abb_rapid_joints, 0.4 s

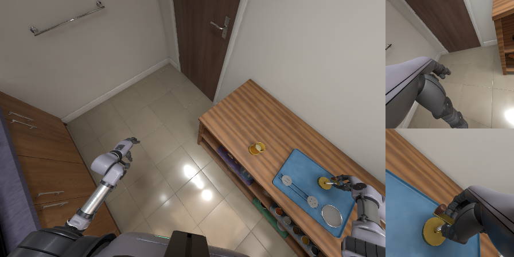R joints 3 55 42 68 -30 -9, 321 -805 93, -1 0 -100, 80 -59 0, 22, tips 15 30 123, 22 67 125, 5 67 124, -11 40 65, -27 37 59. L joints -35 33 121 13 -46 23, 315 383 117, 0 0 -100, -100 0 0, 96, tips 15 12 123, 26 -105 124, 5 -106 125, -16 -106 122, -40 -102 103. Torso joints 580. Base. Camera 215 9 888, 36 6 -93, 16 -99 0
T_ROB_R: MoveAbsJ [2.9,55.1,42.2,68.1,-30.5,-8.5], vmax, fine, tool0;
T_ROB_R: g_MoveTo 22.2;
T_ROB_R: Set_thumb [15.5,29.5,123.0];
T_ROB_R: Set_index [22.3,66.8,124.6];
T_ROB_R: Set_middle [5.0,66.6,124.3];
T_ROB_R: Set_ring [-11.3,39.8,65.2];
T_ROB_R: Set_little [-27.0,37.5,59.2];
T_ROB_L: MoveAbsJ [-35.4,33.4,120.5,13.3,-46.0,22.9], vmax, fine, tool0;
T_ROB_L: g_MoveTo 96.0;
T_ROB_L: Set_thumb [15.0,12.0,123.1];
T_ROB_L: Set_index [25.9,-105.4,124.4];
T_ROB_L: Set_middle [5.0,-106.2,125.3];
T_ROB_L: Set_ring [-16.1,-106.3,121.7];
T_ROB_L: Set_little [-39.7,-102.0,103.2];
Set_torso [580.4];
Set_base [0.0,0.0,0.0];

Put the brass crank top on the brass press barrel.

T_ROB_R: MoveAbsJ [3.2,55.1,41.8,69.0,-30.6,-10.0], vmax, fine, tool0;
T_ROB_R: g_MoveTo 18.0;
T_ROB_R: Set_thumb [15.1,30.9,124.1];
T_ROB_R: Set_index [22.2,62.9,125.3];
T_ROB_R: Set_middle [5.0,63.7,125.3];
T_ROB_R: Set_ring [-11.6,40.7,65.5];
T_ROB_R: Set_little [-27.3,37.4,58.9];
